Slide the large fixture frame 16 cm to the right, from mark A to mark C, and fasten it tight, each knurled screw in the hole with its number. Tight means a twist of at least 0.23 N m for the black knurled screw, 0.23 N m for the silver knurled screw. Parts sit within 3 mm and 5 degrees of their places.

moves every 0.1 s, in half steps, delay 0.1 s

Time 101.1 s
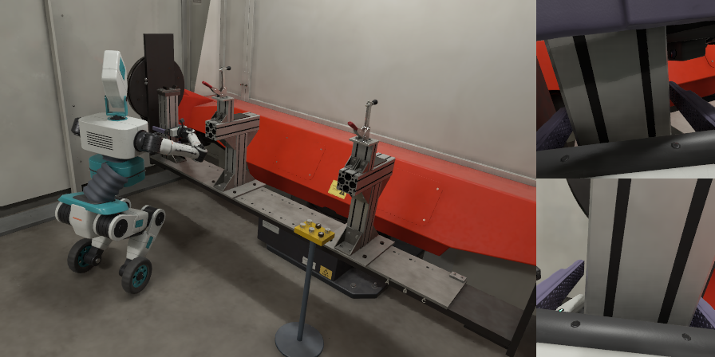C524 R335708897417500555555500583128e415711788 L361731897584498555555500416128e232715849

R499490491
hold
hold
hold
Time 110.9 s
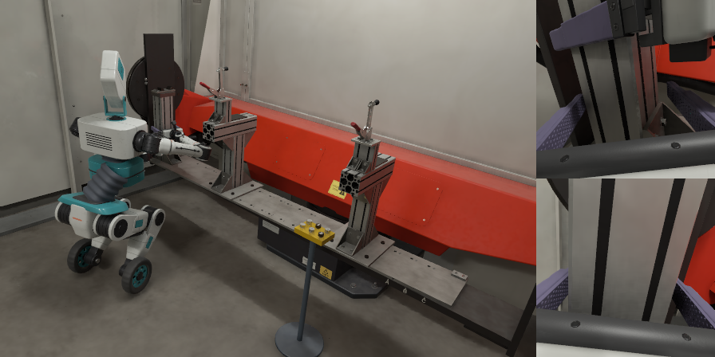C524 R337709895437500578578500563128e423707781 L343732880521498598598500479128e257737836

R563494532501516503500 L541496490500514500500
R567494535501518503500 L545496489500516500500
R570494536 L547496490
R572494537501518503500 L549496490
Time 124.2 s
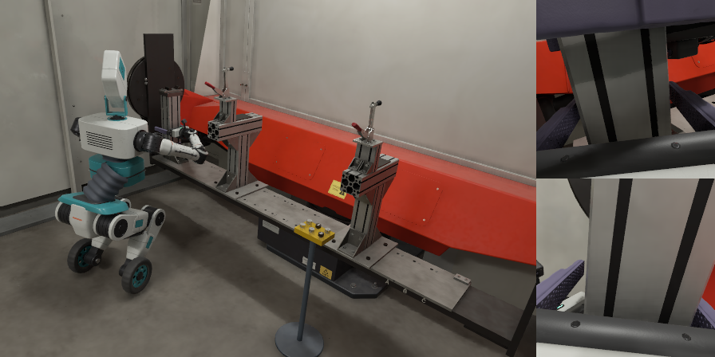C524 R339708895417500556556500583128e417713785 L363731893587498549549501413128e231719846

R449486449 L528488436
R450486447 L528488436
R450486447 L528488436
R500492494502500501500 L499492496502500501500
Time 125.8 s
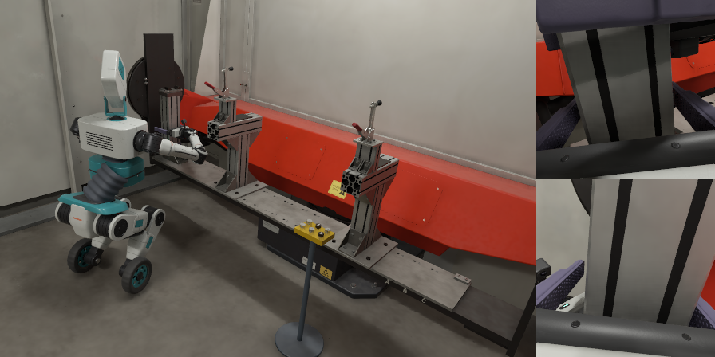C524 R339708894417500555555499583128e416713785 L364731893589497545545500411128e232722845

hold
R490500493499496502500 L503498490501502503500
R483496486501494503500 L508496481
R477494480502492501500 L511492470504504501500
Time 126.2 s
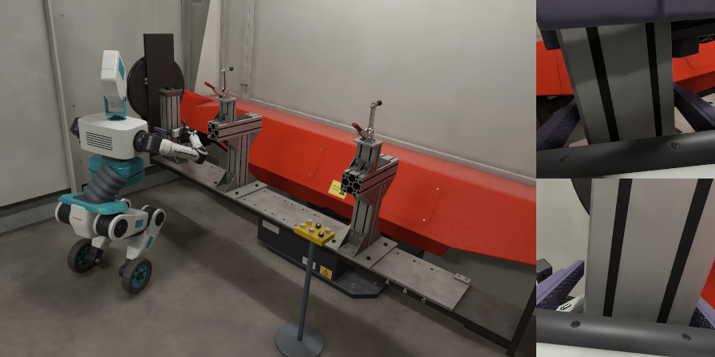C524 R339708894417500555555499583128e416714785 L364732893590498544545501410128e232722845

R470490474503490499500 L516488461
R465488470504488499500 L518486455504508499500
R460486467504486499500 L520484450506510500500
R456486465 L521484446
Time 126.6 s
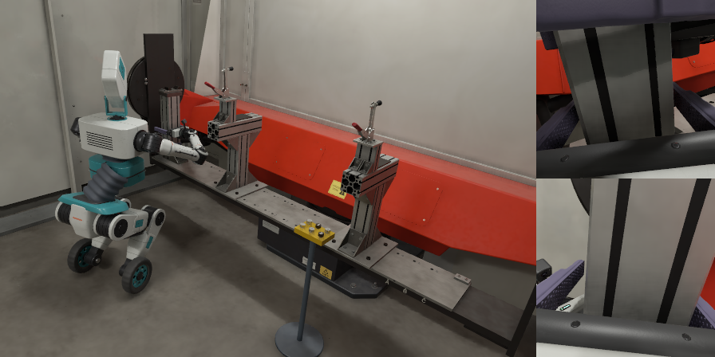C524 R339708894417499555555500583128e416714785 L364732893589498545545500411128e232721846

R455484463 L522482442
R454484460 L520482441
R454484459 L519482439
R453484456 L520482437
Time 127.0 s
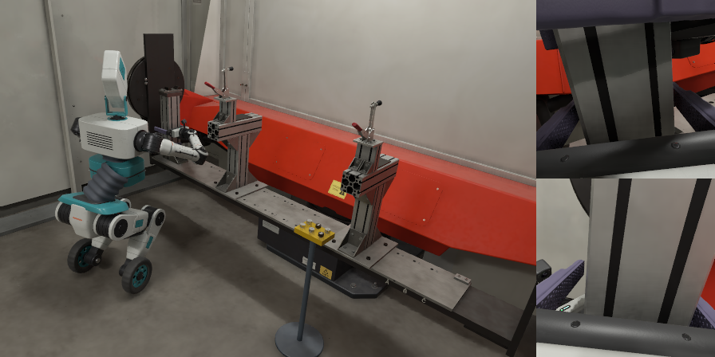C524 R338708894417499556556500583128e417714784 L364732893589498545545500411128e231720846

R453486456506482500500 L518482436
R452486454
R450486453505484497500 L518484434
R450486451 L518484434508510500500
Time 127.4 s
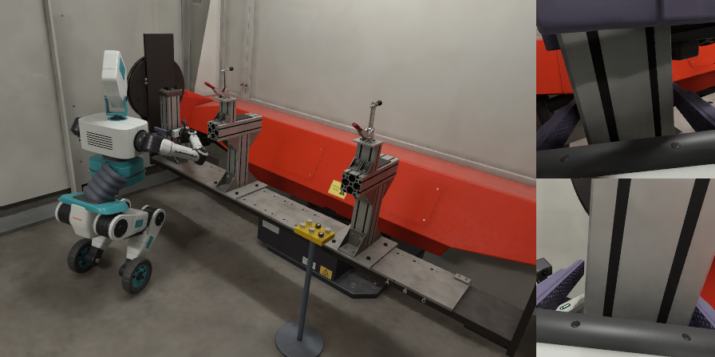C524 R338708894417499555555500584128e416714784 L364731892589499545545500411128e231720846

R450486451 L516486434508512500500
R448486450 L516486434508514500500
R448486450 L518486434
R450486451 L520486435
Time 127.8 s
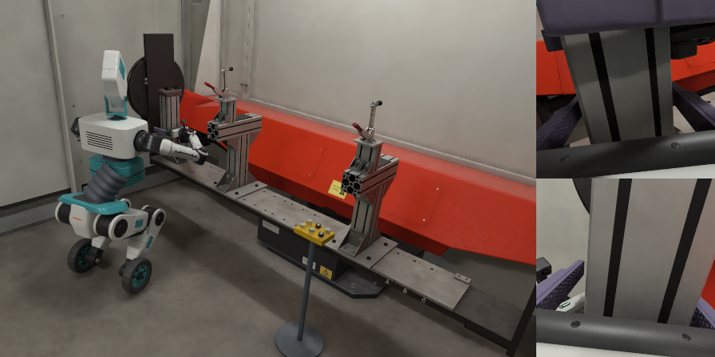C524 R338708893417499555555500583128e417714784 L363731891590498544544501410128e229720845

R451486449 L520486435
R451486449504482499500 L518486434506512500500
R451486449 L518488434506514500500
R450486451 L518488434
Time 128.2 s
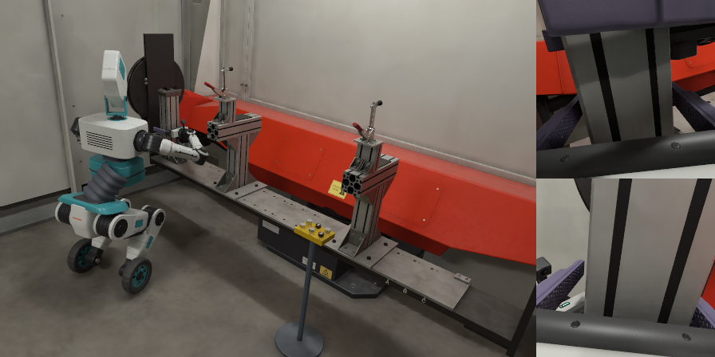C524 R337708892416499555555500584128e417714784 L362731891590498544544500410128e228720845

R450486451 L520488437508514502500
R450486451 L518488434
R450486451 L520488437506514500500
R450486451 L520488437506514500500
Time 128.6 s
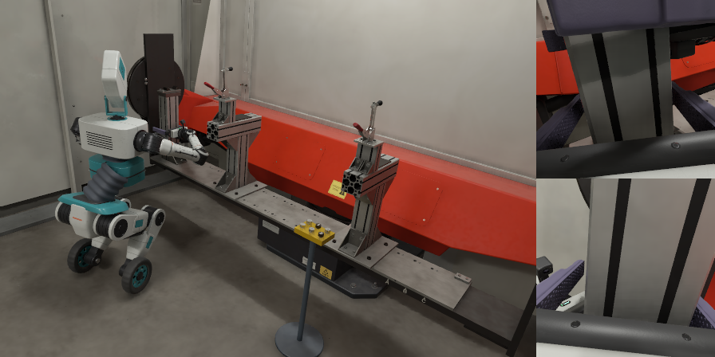C524 R337708892416499555555500584128e418714783 L361731890590498543543501410128e227720844

R452486452 L520488437
R452486452 L520488437
R452486452 L520488437506516502500
R452486452506484500500 L520490437
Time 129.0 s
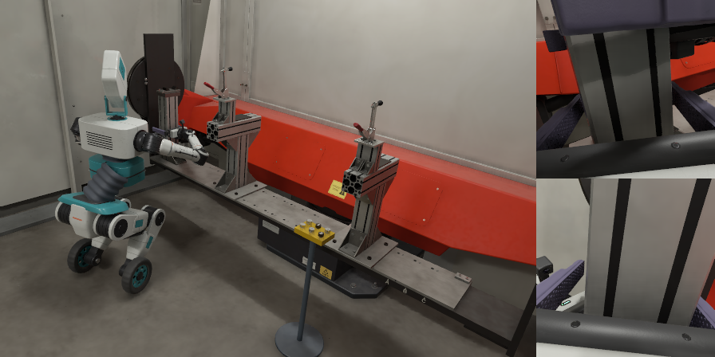C524 R336708891416500554554500584128e418714783 L360731889590498543543500410128e226720844

R452486452 L519490439508516500500
R452486452 L519490439506516500500
R452486452 L521490439506516500500
R454486452 L520490441
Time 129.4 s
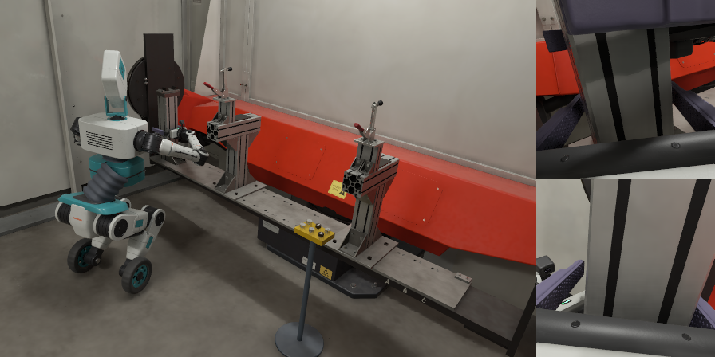C524 R335708890416499554554500584128e418714782 L359731887591498541541501409128e225721843

R454486452 L518490441506516502500
R452486452 L518490441
R453486450 L518490441
R453486450506482500500 L518490441
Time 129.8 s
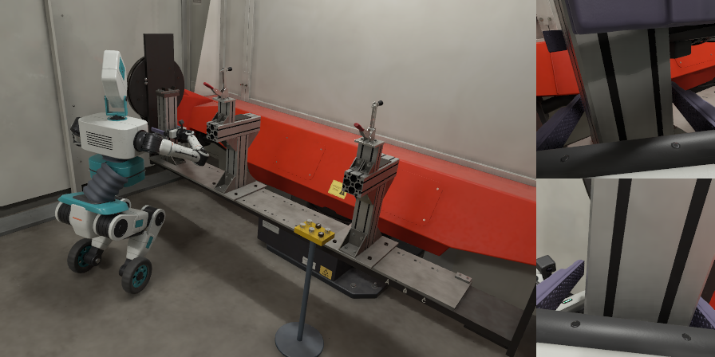C524 R335708889416499554554500584128e418714782 L358731886592498539539501408128e224721842

R453486450 L518490441
R453486450 L518490441
R451486449 L519490439
R451486447 L519490439
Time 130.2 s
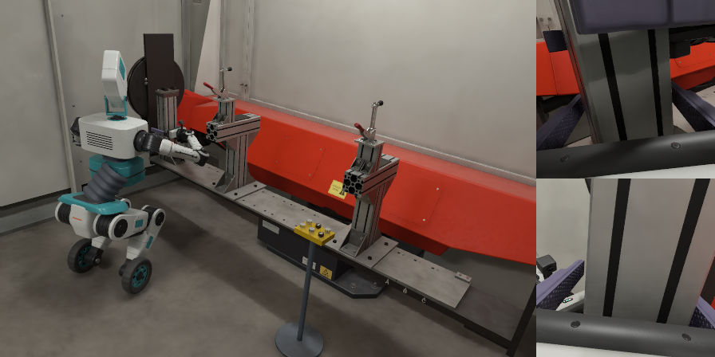C524 R334708888415499553553500585128e418715782 L357731886592498539539501408128e223721842

L519490439
R451488447 L519490439
R451488447 L519490439
R451488447 L519490439
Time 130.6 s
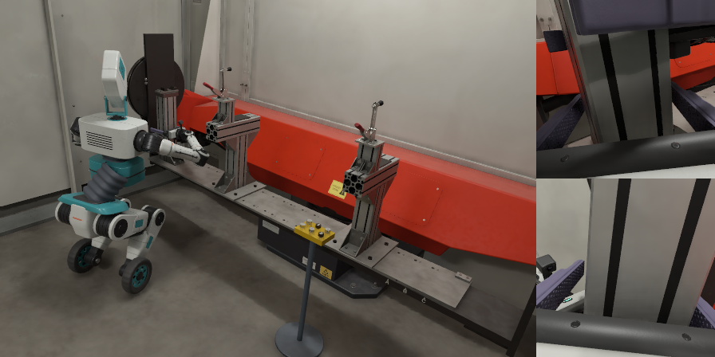C524 R334708887415499553553500585128e419715781 L357731885592498540540501408128e222720841

R451488447 L519490439
R453488448505484497500 L521490439
R453488448 L521490439
R452488445 L520490437
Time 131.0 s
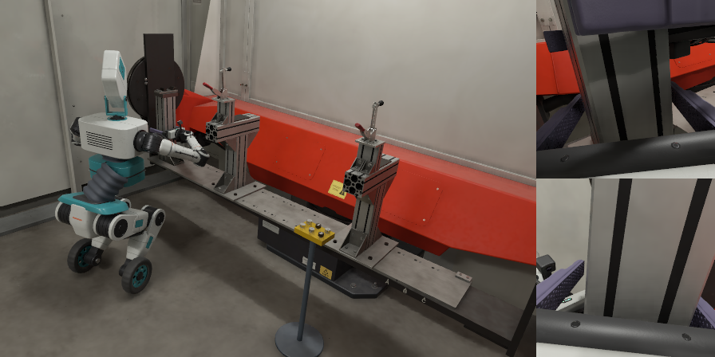C524 R333708886415499553553500585128e419715781 L356731884592498540540501408128e221720841

R452488445 L520490437
R452488445504482499500 L520490437
R454488446
R453488448 L523490440
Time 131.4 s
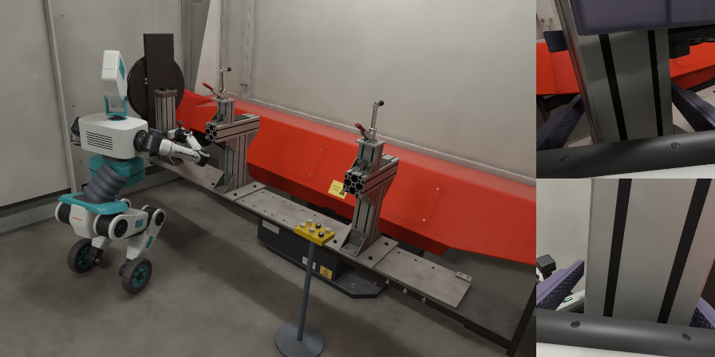C524 R332708885415499552552500585128e419715780 L355731883592498540540501408128e220720841

hold
hold
hold
R476494476502492501500 L513494471502508501500
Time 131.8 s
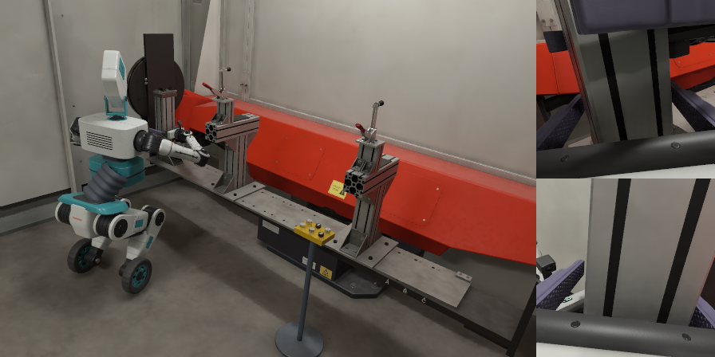C524 R332708885415499552552500585128e420715780 L355731882591498540540501409128e220720841

R493502496500498500500 L500498494502500501500
R501504504500504500500 L491498501502486501500
R506504508500510500500 L484498503502472501500
R510502514500514500500 L479500502502458501500e525508508
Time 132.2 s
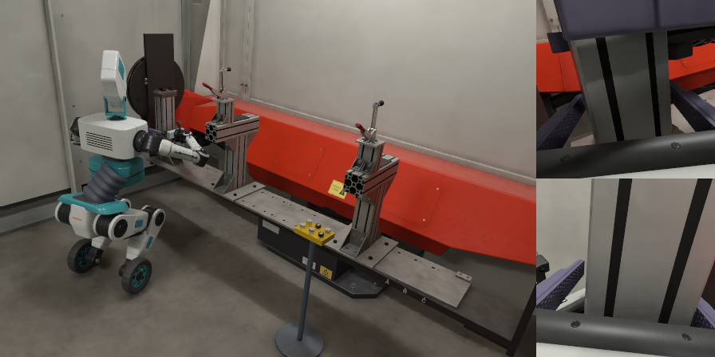C524 R332708885416499554554500584128e419715780 L354730882588498548548501412128e221719841

R514500517500518500500 L478504497500448500500e547532502
R518500516500520500500 L480504492500442500500
R520500517500522500500 L480504490500438500500
R518502516500522500500 L481502488500440500500
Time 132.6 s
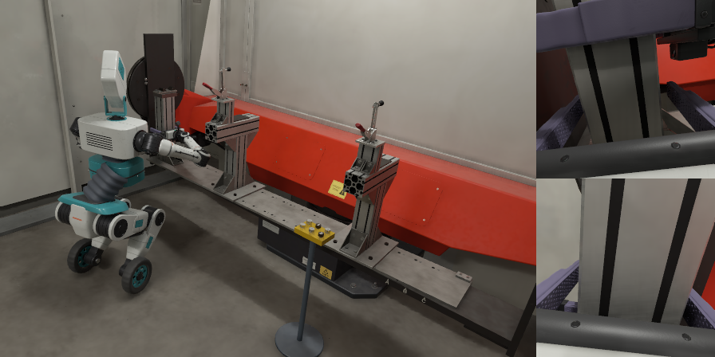C524 R335709889425499566566500575128e421714778 L349731881562498578578501438128e230726841

R517502514500520500500 L483502486501444498500
R515502511498516499500 L490502486501450498500
R512500508498512499500 L498502487498460499500
R509500505500508500500 L500500492498478499500
